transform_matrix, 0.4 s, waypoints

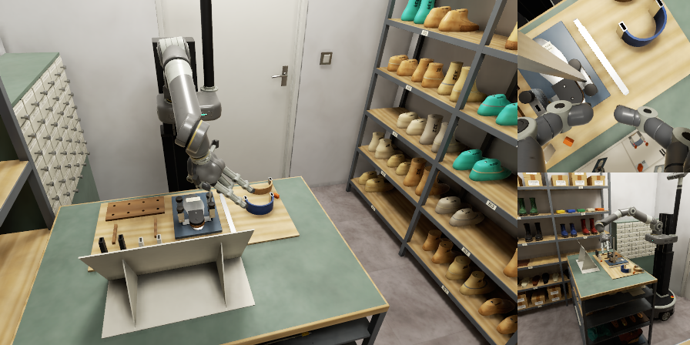R 698 53 197, -29 23 -93, 60 80 1, 23, tips 0 -24 158, 30 125 156, 0 22 160, -30 124 157. Base. Camera 1594 -71 858, -80 25 -55, 27 96 4
matrix: -0.746 0.599 -0.290 0.698 0.554 0.801 0.227 0.053 0.368 0.008 -0.930 0.197; gripper: 0.023; thumb: 0.000 -0.024 0.158; index: 0.030 0.125 0.156; middle: 0.000 0.022 0.160; ring: -0.030 0.124 0.157
base: 0.000 0.000 0.000

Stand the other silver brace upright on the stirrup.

matrix: -0.988 0.128 -0.086 0.713 0.127 0.992 0.010 0.101 0.087 -0.001 -0.996 0.139; gripper: 0.024; thumb: 0.000 -0.024 0.157; index: 0.030 0.125 0.157
